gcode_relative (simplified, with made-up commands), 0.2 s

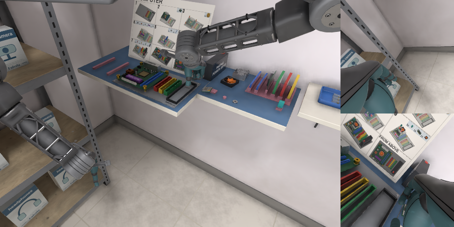R 339 -246 927, 1 0 -100, 95 -30 1, 17, tips 17 24 106, 17 69 108, 7 44 74, -10 40 66. L 75 111 632, -1 0 -100, -88 -48 1, 96, tips 15 12 123, 21 -106 124, 4 -106 125, -13 -107 122. Camera -371 -267 1364, 76 11 -64, 15 -99 0

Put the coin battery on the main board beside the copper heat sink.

T1 G91 G1 X-9.0 Y-46.9 Z-0.2 A0.0 B0.0 C1.3 S17.6
